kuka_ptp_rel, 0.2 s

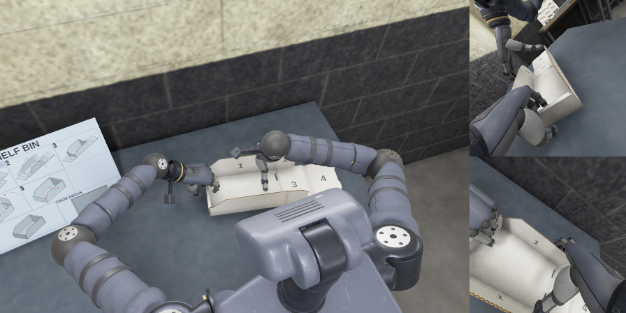R joints 64 38 -66 115 50 -100 76, 495 -130 92, -22 4 -98, 96 -18 -22, 96, tips 16 -29 112, 21 127 109, 4 131 108, -12 131 104, -31 125 83. L joints 76 34 -94 83 123 -49 -67, 524 39 28, 0 -17 -99, 12 98 -17, 21, tips 15 -22 123, 15 -70 124, 6 -45 61, -10 -41 62, -21 -40 56. Torso joints 642. Camera -96 170 1069, 56 -20 -80, -34 -94 0

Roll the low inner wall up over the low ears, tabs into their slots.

R: PTP_REL {A1 1.72, A2 0.89, A3 1.92, A4 -0.15, A5 3.87, A6 -1.04, A7 -2.84}
R: SET_thumb({thumb_x -0.9, thumb_y -6.2, thumb_z -4.4})
R: SET_index({index_x -0.1, index_y 2.5, index_z -0.6})
L: PTP_REL {A1 3.68, A2 0.14, A3 -2.10, A4 2.17, A5 -0.43, A6 -0.04, A7 3.46}
L: GRIP(24.9)
L: SET_thumb({thumb_x 0.2, thumb_y -2.2, thumb_z 0.7})
L: SET_index({index_x 0.3, index_y -0.9, index_z 0.7})
L: SET_middle({middle_x 0.1, middle_y 0.1, middle_z 7.8})
L: SET_ring({ring_x 0.1, ring_y 0.0, ring_z 1.5})
